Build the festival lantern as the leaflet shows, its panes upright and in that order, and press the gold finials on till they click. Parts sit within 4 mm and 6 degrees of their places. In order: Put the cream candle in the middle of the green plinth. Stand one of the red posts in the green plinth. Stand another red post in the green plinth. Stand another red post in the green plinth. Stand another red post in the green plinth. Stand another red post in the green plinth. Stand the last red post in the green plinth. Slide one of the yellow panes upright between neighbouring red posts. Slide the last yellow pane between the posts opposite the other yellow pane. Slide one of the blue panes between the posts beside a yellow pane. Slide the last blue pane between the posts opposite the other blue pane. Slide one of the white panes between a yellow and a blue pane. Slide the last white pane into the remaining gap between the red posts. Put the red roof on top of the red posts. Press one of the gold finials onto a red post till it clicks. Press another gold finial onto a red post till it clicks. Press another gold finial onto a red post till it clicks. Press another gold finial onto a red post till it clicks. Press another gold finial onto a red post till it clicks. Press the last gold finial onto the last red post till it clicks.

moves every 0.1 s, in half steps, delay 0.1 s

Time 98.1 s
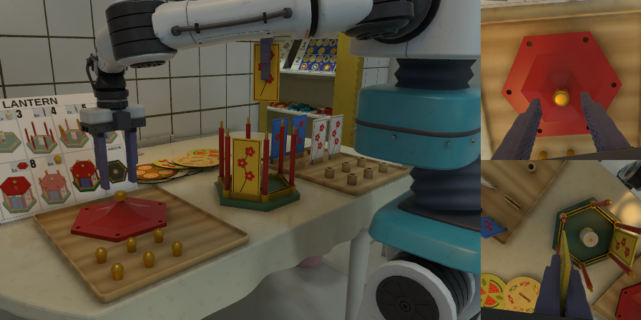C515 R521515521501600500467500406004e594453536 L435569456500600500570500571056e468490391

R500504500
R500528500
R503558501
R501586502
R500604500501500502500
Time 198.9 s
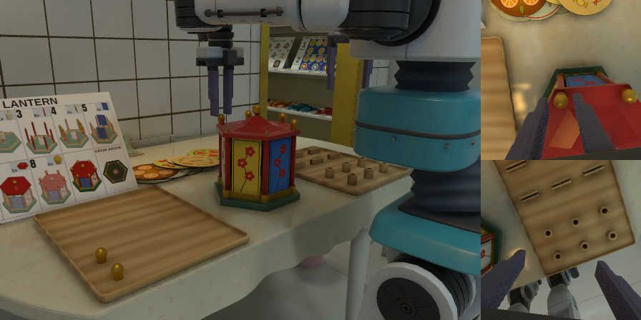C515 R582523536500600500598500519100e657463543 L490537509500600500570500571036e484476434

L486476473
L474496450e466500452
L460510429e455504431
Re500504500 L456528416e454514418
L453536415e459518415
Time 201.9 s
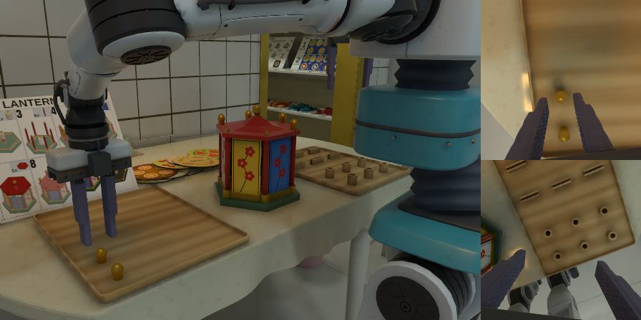C515 R582523536500600500598500519100e657462543 L438579410500600500570500571036e477486350

L500546500
L500536500
L500518500
L500506500
hold
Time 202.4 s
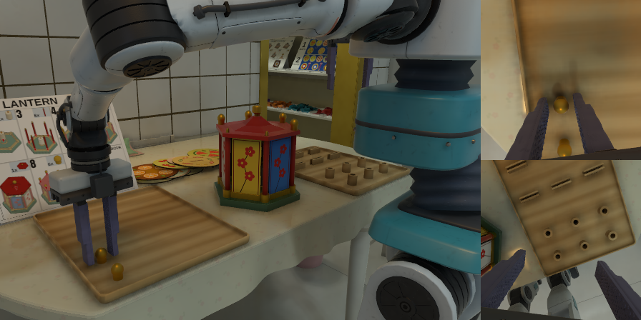C515 R582523536500600500598500519100e657462543 L438589410500600500570500571036e476489353

L500500500500500500464
hold
hold
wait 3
L500498500
L500488500
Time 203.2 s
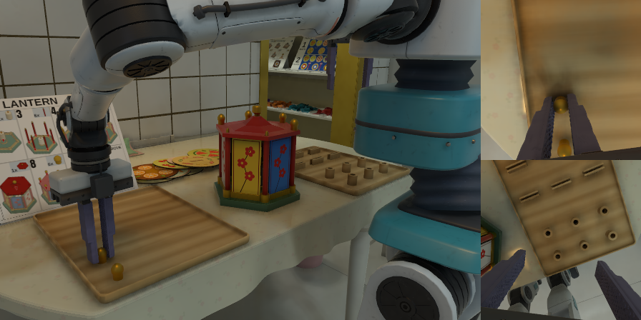C515 R582523536500600500598500519100e657462543 L438589410500600500570500571020e476489353

L500476500
L500468500
L503466501
L517464513
L533460527e499484498
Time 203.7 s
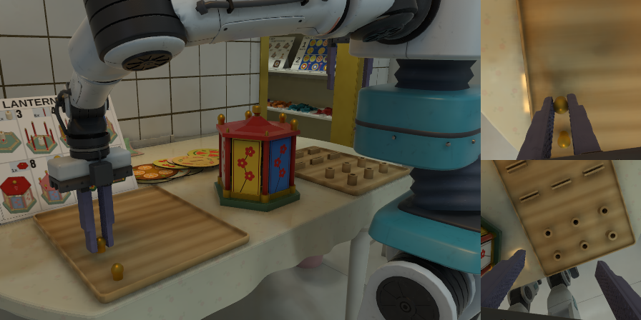C515 R582523536500600500598500519100e657462543 L439582410500600500570500571020e476487351

L551456542
L565452553
L574452559
L574454559
L574456559
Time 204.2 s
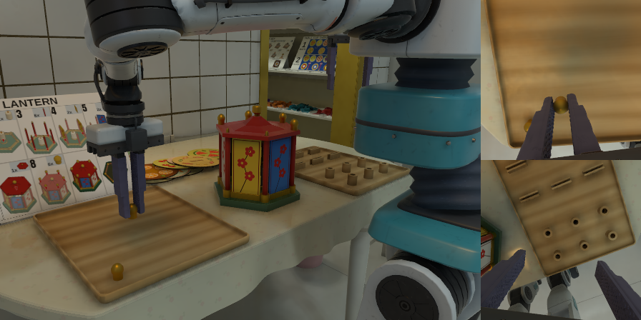C515 R582523536500600500598500519100e657462543 L453570422499600500570500571020e475485352

L574456559
L574454561e482492545
L576456560e481488553
L574456559
L574458559
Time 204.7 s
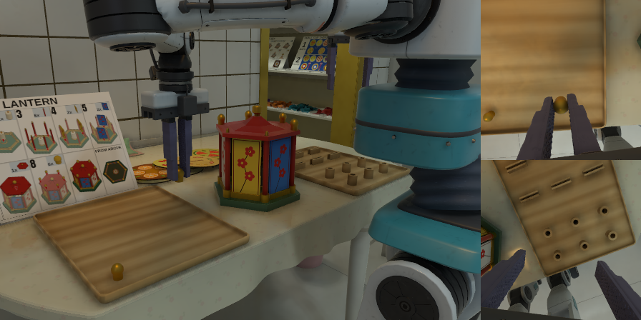C515 R582523536500600500598500519100e657462543 L474557439500600500570500571020e471483364

L574458561
L574456561
L574458559
L574458561
L576458560
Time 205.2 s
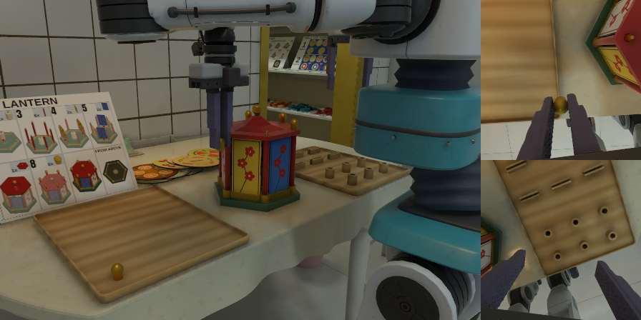C515 R582523536500600500598500519100e657462543 L494545456500600500570500571020e467482386

L574456559e511474592
L571458558
L565462553
L553470543
L538478529
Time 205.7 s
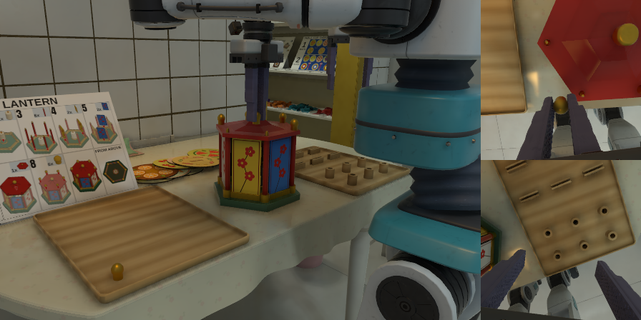C515 R582523536500600500598500519100e657462543 L514534472500600499570501571020e471476411

L518488515
L506498504
hold
hold
L498520501
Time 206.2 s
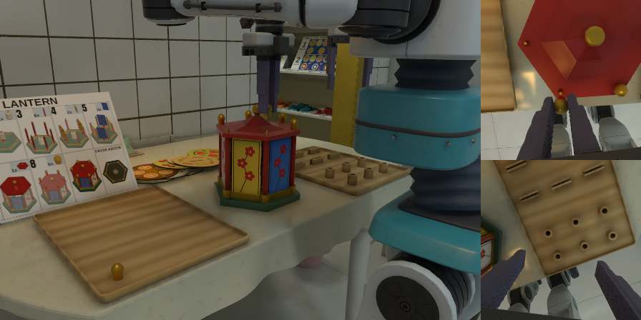C515 R582523536500600500598500519100e657462543 L519531476500600500570500571020e474474417

L498538501501502502500
L500540500
L500532500
L500526500
L501522502
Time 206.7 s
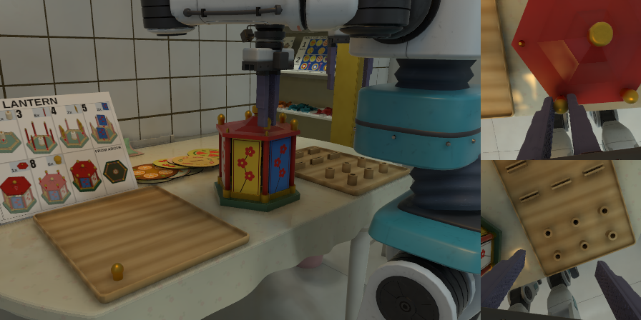C515 R582523536500600500598500519100e657462543 L519539476499600500571500570020e473478416

L500520500
L500518500
L500516500
L499520498
L499522498
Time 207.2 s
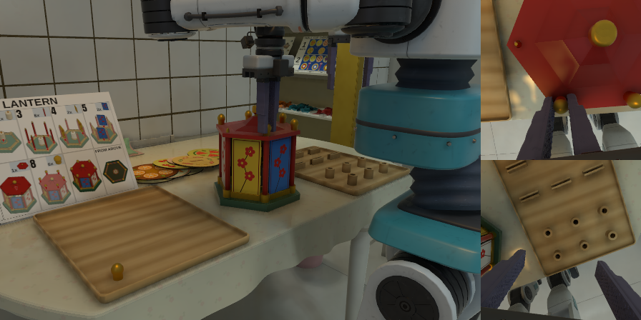C515 R583523536500600500598500519100e657462543 L519543476499600501571500570020e473481416

L499520498
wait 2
L499510496
L499502496499500498516
L499500498
L500500500
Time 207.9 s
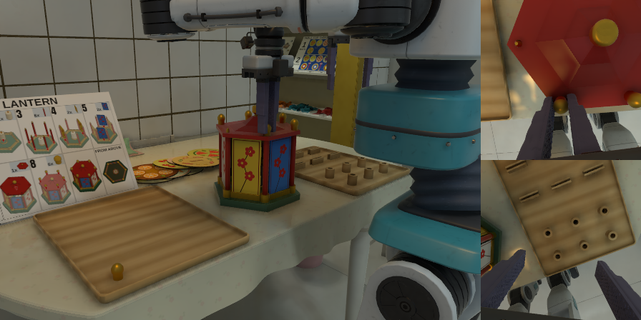C515 R582523536500600500598500519100e657463543 L519543476500600501571500570020e473481416

hold
L500496500
L500484500e501484502
L500468500
L500458500
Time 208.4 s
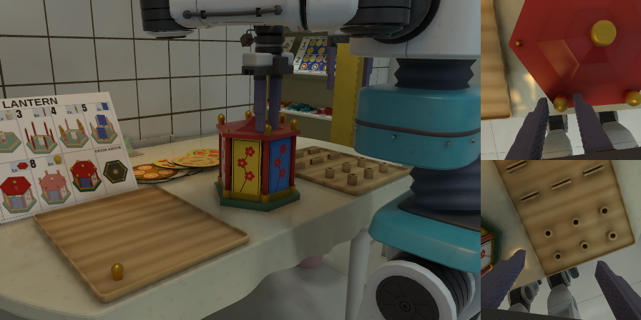C515 R582523536500600500598500519100e657462543 L519540476500600501571500570036e473480416

L497454499
L490460491
L479474476
L461496454
L443518435
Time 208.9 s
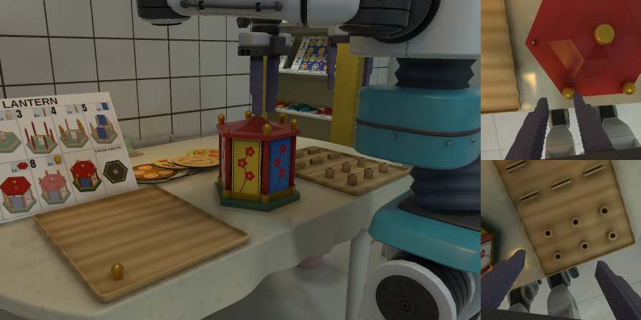C515 R582523536500600500598500519100e657462543 L515530472500600501571499570036e472474413

L434534428
L434542426
L436546425e493516396
L436548425
L436550427
